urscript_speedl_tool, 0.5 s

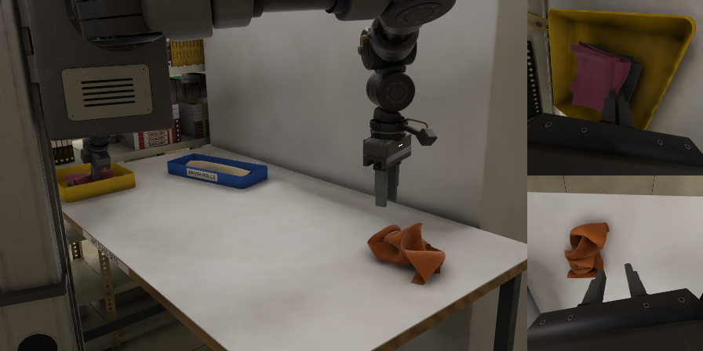R 226 343 954, 0 100 0, -62 0 -78, 35. L -558 464 1588, -30 87 40, 52 50 -70, 3. Base. Camera 514, -1 29 96, 100 4 0

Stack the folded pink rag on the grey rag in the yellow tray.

speedl(in_tool([0.000, 0.000, 0.000, 0.00, 0.00, 0.00]), a=5) # right
rq_move(174) # right
speedl(in_tool([0.001, -0.001, -0.001, 0.00, 0.00, 0.00]), a=5) # left
rq_move(213) # left
set_base([0.000, 0.000, 0.000])
